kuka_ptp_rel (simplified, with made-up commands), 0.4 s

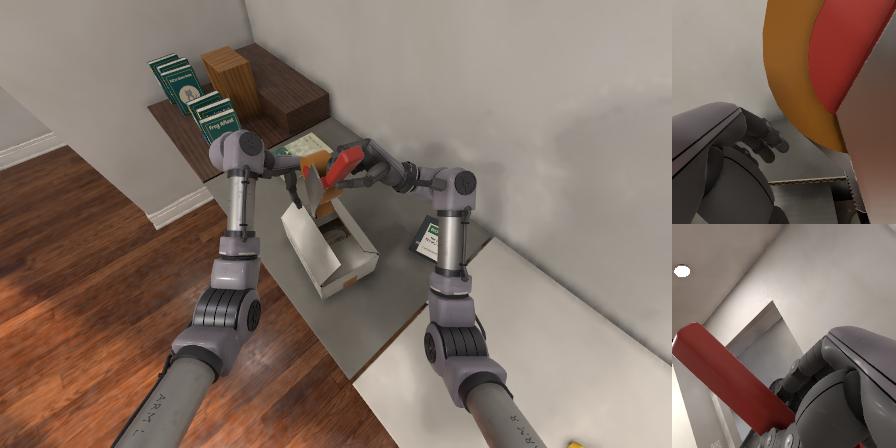R joints 39 0 88 103 -76 4, 557 0 401, -47 88 -3, 71 40 58, 15, tips 15 25 124, 21 56 125, 5 55 125, -12 43 55, -28 40 51. L joints 52 -5 69 41 -94 -17, 658 64 224, -23 -40 -89, -75 66 -11, 87, tips 15 5 124, 25 -98 125, 5 -98 125, -15 -98 122, -38 -93 107. Torso joints 418. Base. Head 0 58. Camera 229 0 747, 53 0 -85, 0 -100 0

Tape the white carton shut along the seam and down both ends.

R: PTP_REL {A1 0.05, A2 -0.02, A3 -0.07, A4 0.00, A5 0.00, A6 -0.04}
R: GRIP(0.5)
L: PTP_REL {A1 -1.32, A2 0.07, A3 -1.46, A4 -0.10, A5 2.00, A6 -1.94}
L: GRIP(75.3)
L: SET_thumb({thumb_x 0.0, thumb_y -11.7, thumb_z 0.5})
L: SET_index({index_x -0.4, index_y 5.5, index_z 0.7})
L: SET_middle({middle_x 0.0, middle_y 3.6, middle_z -0.5})
L: SET_ring({ring_x 0.1, ring_y 2.5, ring_z -0.1})
L: SET_little({little_x 0.9, little_y 2.2, little_z 1.8})
